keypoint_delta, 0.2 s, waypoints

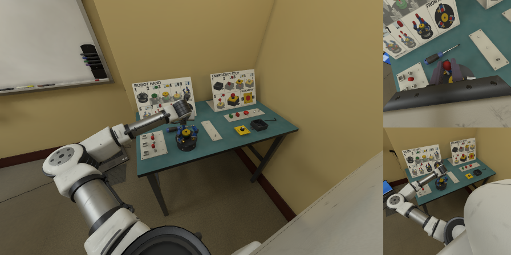R -44 434 580, -2 72 70, 100 0 3, 19. Base. Head -26 41. Camera 1455, 0 65 76, 100 0 0

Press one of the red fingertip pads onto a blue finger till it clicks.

R500505500519500500481500500 E501500
